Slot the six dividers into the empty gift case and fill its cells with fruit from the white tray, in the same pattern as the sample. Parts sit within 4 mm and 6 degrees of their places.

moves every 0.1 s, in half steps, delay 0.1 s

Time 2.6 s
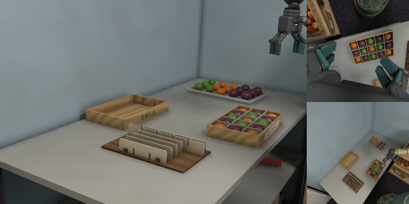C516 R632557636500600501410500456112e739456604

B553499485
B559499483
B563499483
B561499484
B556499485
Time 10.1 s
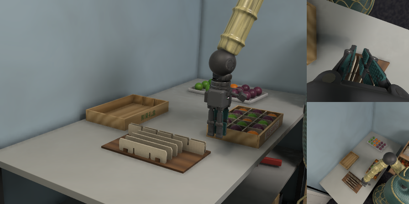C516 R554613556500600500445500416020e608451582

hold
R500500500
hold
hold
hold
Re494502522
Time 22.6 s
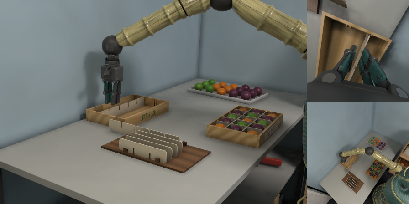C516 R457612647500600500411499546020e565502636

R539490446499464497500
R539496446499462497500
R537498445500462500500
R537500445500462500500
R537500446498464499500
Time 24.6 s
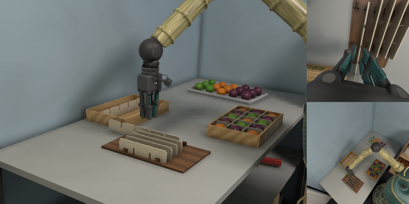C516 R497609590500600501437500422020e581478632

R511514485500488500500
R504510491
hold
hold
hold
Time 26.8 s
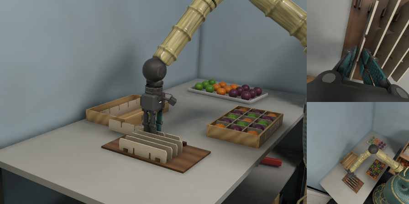C516 R500626586500600500445500417020e575485630

hold
hold
hold
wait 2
R500488500
R500476500
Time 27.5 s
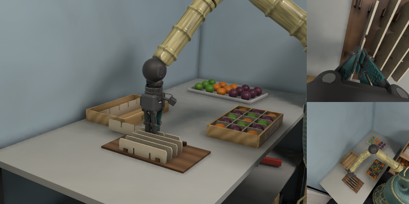C516 R500626586500600500445500417003e575485631

R500454500
R501438503
R495430515500510500500e530470516
R487438532501522498500
R480458546498532499500
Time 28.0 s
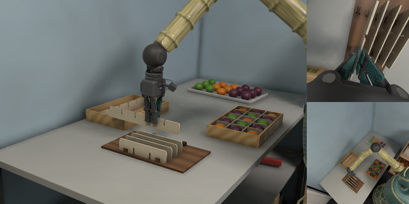C516 R499611588500600500440500420003e580479632

R480478552500536500500
R479490554500538500500
R479494554500538500500
R481498555500538500500e501504507
R479498554502538501500e499506506
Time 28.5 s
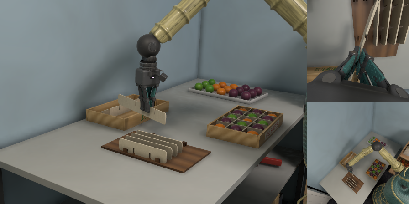C516 R494607601500600499419500441003e584476635

R479500554502536501500
R479500554502536501500
R481500555500538500500
R479500554500538500500
R479500554500536500500
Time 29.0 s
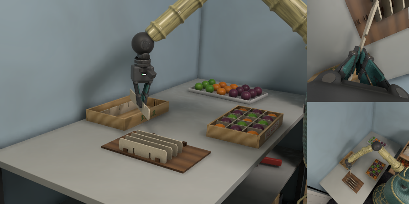C516 R488607617500600499403500476003e583478637

R479500554502536501500
R481500553502536501500e493510506
R481500553502538501500
R481500555500538500500
R479498554500538500500
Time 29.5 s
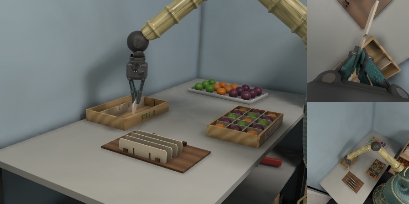C516 R483607632500600500401500511003e581480638

R479500554502536501500
R479504554502536501500
R480506552500536500500
R480508550500534500500e487522509
R486514540502528501500e487522509
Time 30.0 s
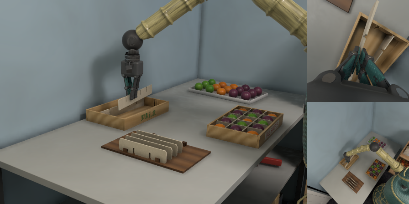C516 R478607645500600500409500540003e578485638

R491518529502520501500e487520505
R492516516502512501500
R497512505500506500500
R500506500
hold
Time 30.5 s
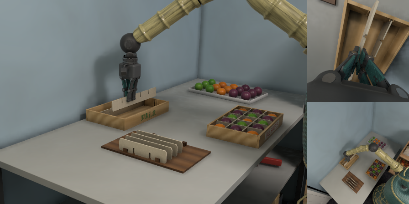C516 R475612652500600500417500555003e575489640

hold
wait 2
R500506500
R500512500
R500518500
R500518500
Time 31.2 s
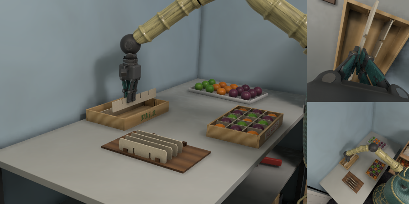C516 R475613652500600500417500555003e575490640

R501516498
R501516498
R503520499
R503524499
R500526500
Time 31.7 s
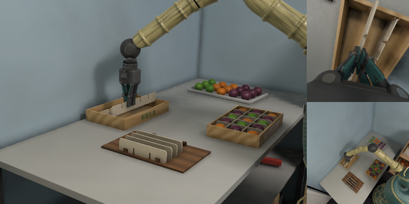C516 R475617652500600500417500555003e573492640

R500528500
R500528500
R500524500
R500518500
R500510500500500500514
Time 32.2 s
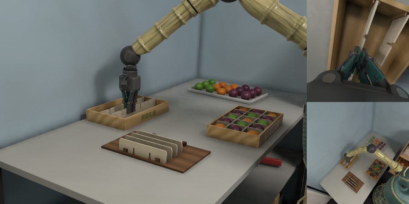C516 R475625652500600500417500555003e571496640

R501504498
hold
hold
hold
R500498500
hold
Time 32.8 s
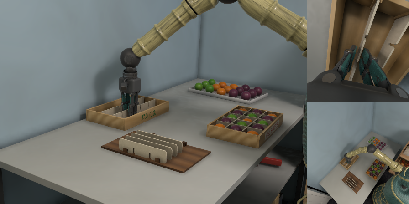C516 R475627652500600500417500555020e570497640

hold
hold
R500488500
R500476500e509486504
R501454498500498500500e516476503
R503438493500496500500e522466500
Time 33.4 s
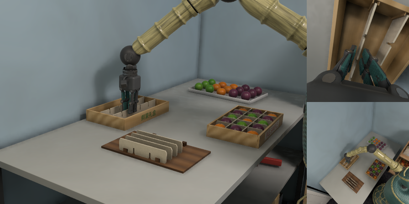C516 R475623652500600500417500555020e571496640

R511434472500486500500
R519440451500474500500
R523458438500466500500
R524478436500464500500
R525492434500464500500
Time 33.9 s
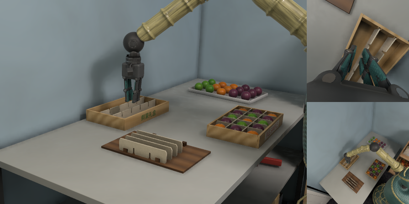C516 R479609642499600500407499537020e578485638

R525496434501462498500e512482494
R526498431499462497500
R526500435498464499500
R526500435498464499500
R525498432500462500500
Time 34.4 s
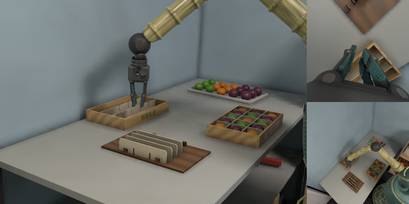C516 R486608624500600500400500503020e581479635

R525500432500462500500
R525500432498464499500
R525498434498464499500e506494496
R526498435500464500500e504494495
R525500434500462500500
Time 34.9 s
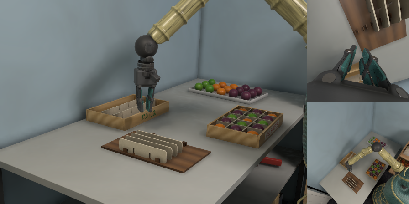C516 R493608606500600500405500469020e583476632

R525500434498462499500
R525500434498464499500
R526500435500464500500
R527500433500462500500
R527502433500464500500e495502491
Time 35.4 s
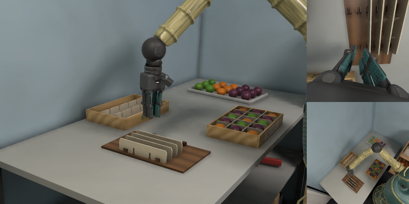C516 R500608589500600500422500438020e583474628

R523504438498466499500
R521506446498468499500
R517510455500476500500
R512512466500482500500
R508514479
